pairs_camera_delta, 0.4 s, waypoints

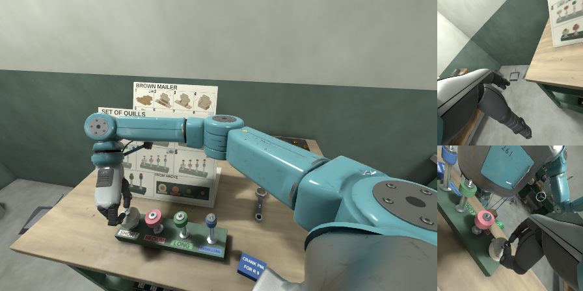R -245 177 427, 0 81 59, 8 59 -81, 6, tips 18 32 107, 18 60 109, 7 45 62. L -465 227 213, 0 80 60, 72 41 -56, 96, tips 15 12 123, 21 -106 124, 4 -106 125. Base. Head -46 36. Camera 1309, 0 -81 -59

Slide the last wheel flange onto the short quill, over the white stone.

R: position x=+0 y=+9 z=+6 grip=-6 thumb thumb_x=+0 thumb_y=+6 thumb_z=-4 index index_x=+1 index_y=-7 index_z=-4 middle middle_x=+0 middle_y=+0 middle_z=+0 | L: position x=+0 y=+0 z=+0 | base forward=+0 left=+0 turn_left=+0.0 | head pan=+0.1 tilt=+0.0
